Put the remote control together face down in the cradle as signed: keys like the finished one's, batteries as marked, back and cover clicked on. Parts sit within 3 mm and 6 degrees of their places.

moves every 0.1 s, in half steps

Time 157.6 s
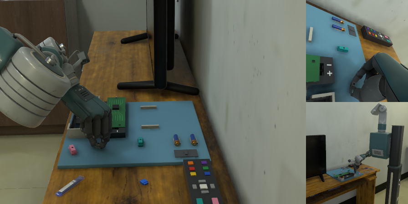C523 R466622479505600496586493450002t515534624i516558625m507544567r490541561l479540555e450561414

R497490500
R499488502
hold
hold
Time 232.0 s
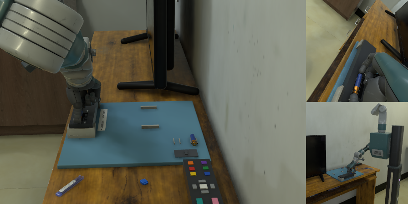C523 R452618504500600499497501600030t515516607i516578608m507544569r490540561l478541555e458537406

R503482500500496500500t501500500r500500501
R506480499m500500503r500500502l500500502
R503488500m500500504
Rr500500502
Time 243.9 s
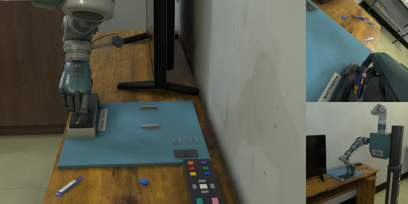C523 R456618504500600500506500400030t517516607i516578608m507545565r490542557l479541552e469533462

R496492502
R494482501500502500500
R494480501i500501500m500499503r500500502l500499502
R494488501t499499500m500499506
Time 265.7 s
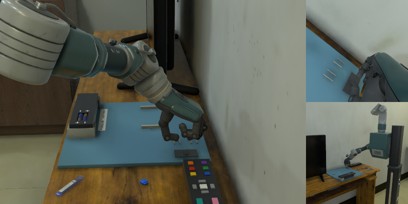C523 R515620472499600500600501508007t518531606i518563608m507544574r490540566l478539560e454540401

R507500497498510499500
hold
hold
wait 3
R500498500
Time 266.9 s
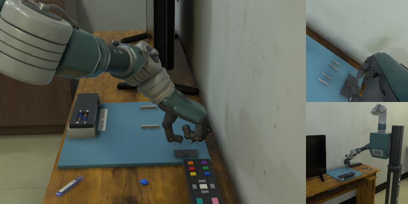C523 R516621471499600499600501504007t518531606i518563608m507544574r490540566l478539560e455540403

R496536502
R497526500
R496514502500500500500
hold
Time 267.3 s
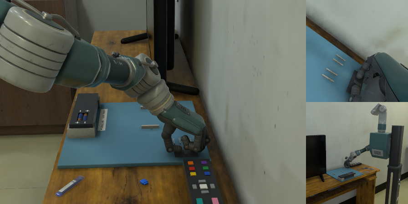C523 R516627471499600499600501504007t518531606i518563608m507544574r490540566l478539560e454543404

hold
hold
R498500499t499505500i500495500
hold
Rt500504500
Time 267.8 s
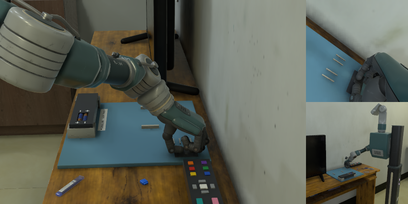C523 R516627471499600499600501504001t517535606i518559608m507544574r490540566l478539560e454543404

Ri501495500
R499500502
Rt500501500i500496500
Rt500502500i500496500
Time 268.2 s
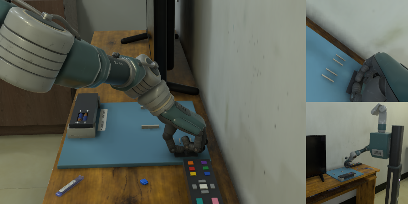C523 R516627471499600499600501504000t518537606i519554607m507544574r490540566l478539560e454543404

R497500500t500503500i500501501
Rt500499500i500499500
Rt500501498i500497498m500500499r500501498l501500498
Rt501502498i501496498m500500497r500500497
Rt501504498r500500497l501500497
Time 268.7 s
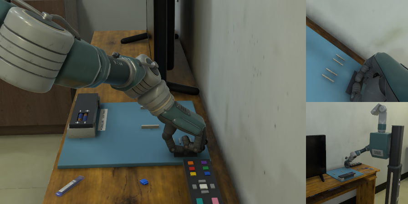C523 R516627471499600499600501504000t518536606i519554607m507544572r490540565l479539558e454543404

Rm500500497r500500497
Rm500500497r500500497l500500498
Rm500500497r500500497l500500498
Rm500500497r500500497l500500498
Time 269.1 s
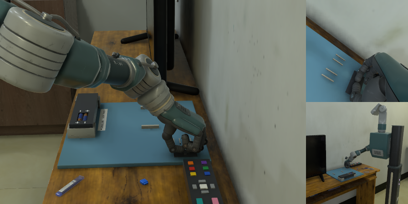C523 R516627471499600499600501504000t518537606i520554607m507544568r490540561l479540555e454543404

hold
R497482500m500500497r500501498l500501498
R496452502
R487428508500492500500
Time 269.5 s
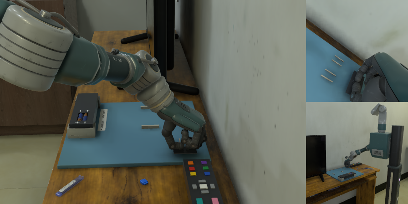C523 R516623471499600499600501504000t518537606i520554607m507544565r490541559l478540553e454542403

R467426519500476500500m500501499r500501499l500501499
R447442527500462500500e491464472
R430466537500450500500e488472472
R421486543500444500500e489482478
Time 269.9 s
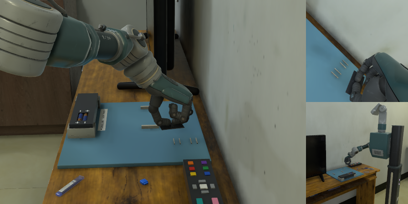C523 R506611476499600499596501528000t518537606i520554607m507545564r490541558l478541552e452535397

R419496543500442500500
R419498543500442500500
R416500544500442500500
R417500545500442500500
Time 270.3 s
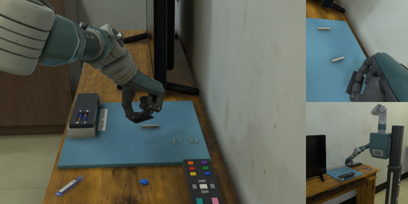C523 R489611485500600499576501565000t518537606i520554607m507545564r490541558l478541552e451534394

R419498543500440500500
R417498545502440501500e514482512
R417500545500442503500
R419500543499442502500
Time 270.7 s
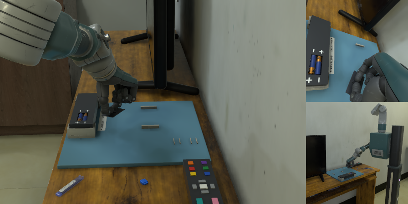C523 R473611494499600499543501590000t518537606i520554607m507545564r490541558l478541552e453531397

R419500543500442500500
R424502539500446500500
R433506534500454500500
R450512526500466500500
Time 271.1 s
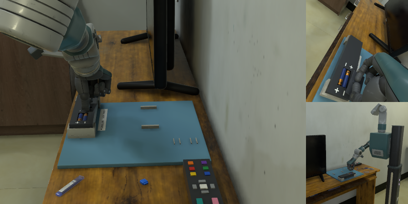C523 R457611502500600498506502600000t518537606i520554607m507545564r490541558l478541552e459529404

R470518515500480500500
R487518508502492501500
hold
hold
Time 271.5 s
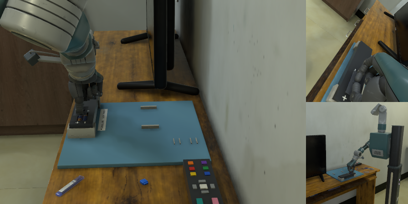C523 R454614504500600499496501600000t518537606i520554607m507545564r490541558l478541552e460530407

hold
R499512504500498500500
R501524508501498498500
R500522507
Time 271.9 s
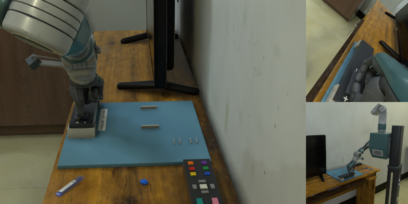C523 R454618505500600499495501600000t518537606i520554607m507545564r490541558l478541552e460531408

hold
hold
hold
R497508500
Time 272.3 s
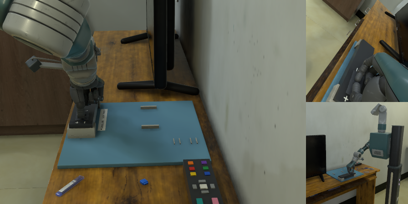C523 R454618505500600500495500600000t518537606i520554608m507545564r490541558l478541552e460532408

R497516500
R497522500
R498526499
R498526499
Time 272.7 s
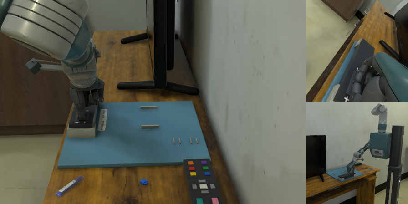C523 R454619505500600501496499600000t518536605i520553606m507545564r490541558l478541552e460533409

hold
hold
R498490499t500504500r500501500e504482501
R496454495t500501500i500499500e501464488
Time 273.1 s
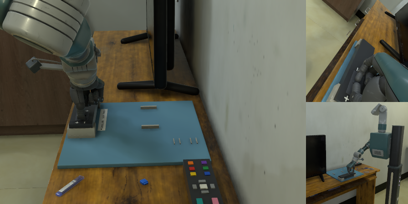C523 R454617505500600500496500600000t518537606i520554607m507545564r490542558l478541552e461532409

R495416482t500499499i500500498r500499500e491440464
R491396460t500497499i500501498r500499500e476430444
R489404439t500492502i499510501m500499504r500500502l500500502e457438426
R488426426t499487502i498516502m500499507r500500504l501497503e443452421
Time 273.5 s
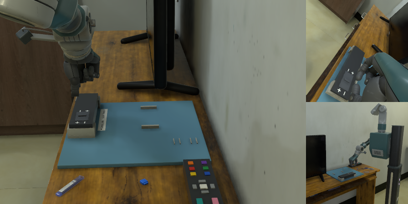C523 R453598495500600500496500600005t518531606i519559606m507544566r490541559l478541553e456520398

R491448435t498485502i497518502m500499507l501498504e445468432
R494466457t499490500m499500505l500500502
R495484479m499500503r500500502l500500502
R497494493m500500502l501499503
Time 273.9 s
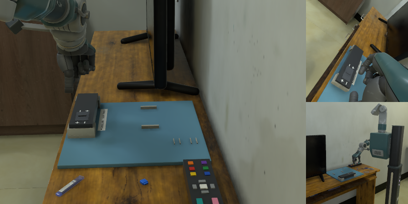C523 R452592487500600500496500600024t517519606i516574608m506544573r490541563l478539557e447515387

Rr500500502l501499503
Rm500500501r500500502
hold
Rr500500502
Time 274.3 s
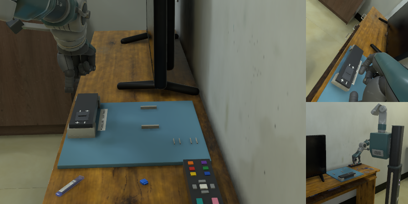C523 R453592487500600500496500600024t517519606i516574608m506543574r490541565l479539559e447515387

Rr500499501
hold
hold
hold
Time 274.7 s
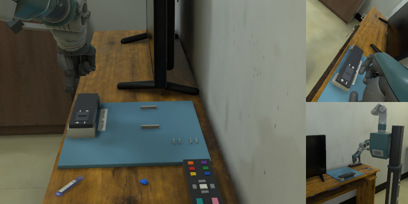C523 R453592487500600500496500600024t517519606i516574608m506543574r490540566l479539559e447515387

done
